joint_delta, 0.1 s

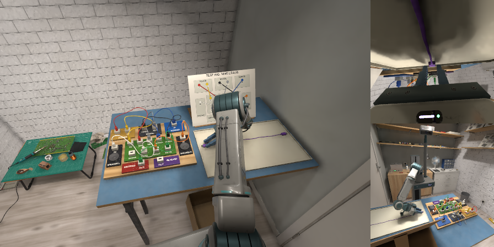R joints 19 67 -25 78 65 90 25, 571 -158 828, 7 81 -58, -100 9 1, 23. Torso joints 534. Base. Head -16 43. Camera 3 127 1551, 70 -20 -68, -28 -96 0

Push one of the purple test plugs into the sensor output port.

R500504502499502497499500 B500500500
